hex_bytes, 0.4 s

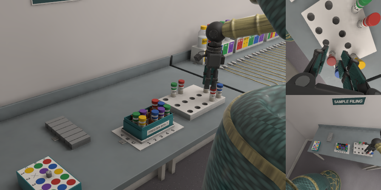R 312 553 1257, 0 100 -1, 4 1 100, 38. Base. Camera 669, 1 44 90, 100 -3 0

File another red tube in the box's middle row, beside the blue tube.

7FC80D898800800800A83800800800
